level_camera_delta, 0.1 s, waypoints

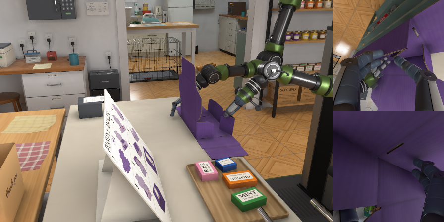R 75 519 1293, -30 78 -55, 88 1 -47, 97, tips 0 -58 146, 12 57 146, -12 56 147. L 254 457 1166, -43 80 43, -58 12 -81, 24, tips 0 20 143, 12 -19 145, -12 -24 146. Base. Camera 545, 0 36 93, 100 1 0

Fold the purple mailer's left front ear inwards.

R502516501503502503498t500500500i500496502m500500500 L508470475536429481509t500507500i500492500m500495500 B500500500
